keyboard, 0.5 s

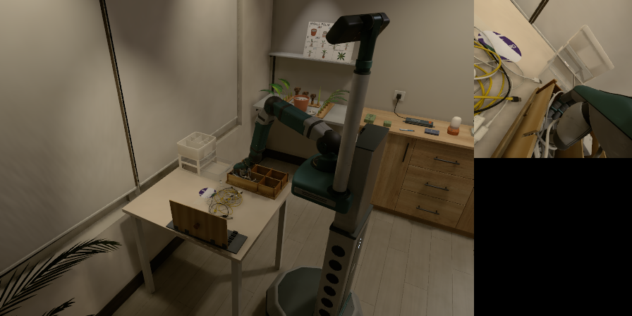R 16 1117 1660, 6 99 12, -78 -3 63, 27, tips 15 25 124, 24 62 123, 6 70 125. Base. Camera 1151, 0 51 86, 100 0 0

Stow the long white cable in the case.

> d6 r15 s5 z10 thumb 0 3 -1 index -2 8 0 middle 0 -1 0
